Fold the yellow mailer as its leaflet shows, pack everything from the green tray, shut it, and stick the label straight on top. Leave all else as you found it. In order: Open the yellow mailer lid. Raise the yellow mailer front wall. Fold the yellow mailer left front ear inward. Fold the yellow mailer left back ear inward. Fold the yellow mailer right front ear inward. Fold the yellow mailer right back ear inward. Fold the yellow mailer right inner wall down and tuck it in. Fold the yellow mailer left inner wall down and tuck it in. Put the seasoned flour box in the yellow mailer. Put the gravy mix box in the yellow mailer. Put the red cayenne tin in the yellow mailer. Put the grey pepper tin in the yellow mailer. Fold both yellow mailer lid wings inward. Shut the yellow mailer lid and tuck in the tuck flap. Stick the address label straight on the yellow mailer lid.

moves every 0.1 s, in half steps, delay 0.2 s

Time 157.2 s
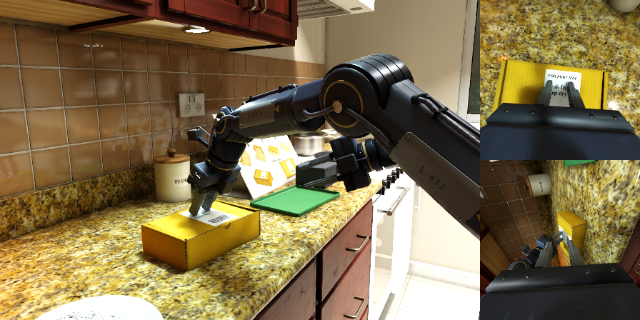C511 R536551449414536535529593476030e627555490 L478571454461587532563500577030e544506371

L546506460
L525528479
L502530494
hold
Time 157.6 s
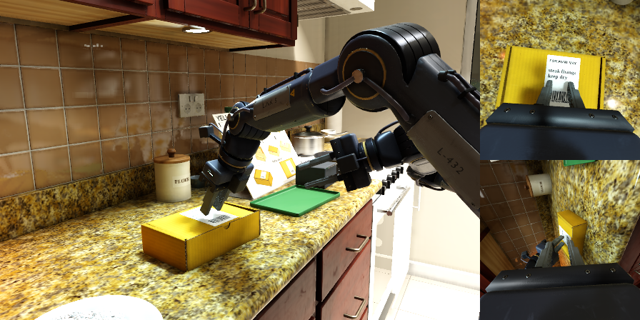C511 R537551449414536535529593476030e627555490 L486570448461586532563500577030e548497365

L500502500500500500500
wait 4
L503492497
L504486495
L515486489
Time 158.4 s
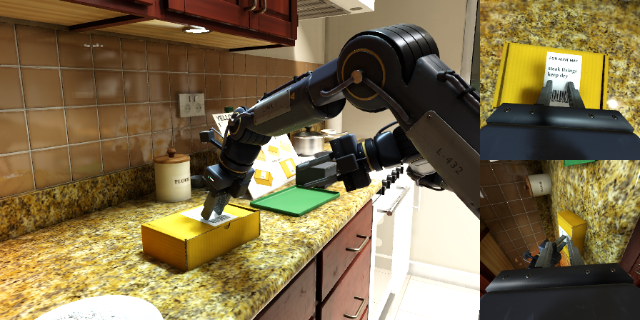C511 R536551449414536535529593476030e627555490 L486571448461586532563500577030e548497366

L525496482
L521504484
L509506492
L501508496
